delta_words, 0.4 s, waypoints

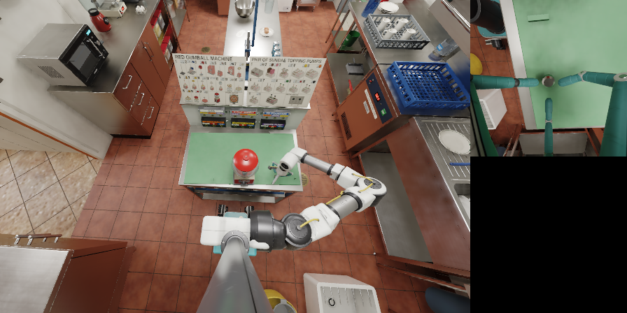R 295 1107 324, 0 100 0, 58 0 81, 41, tips 0 -27 167, 23 13 167, -23 14 167. Base. Camera 2026, 0 92 40, 100 1 0

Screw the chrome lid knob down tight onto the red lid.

R down 42 away 1 tipaway 0 open 1t500500500i500500500m500500500
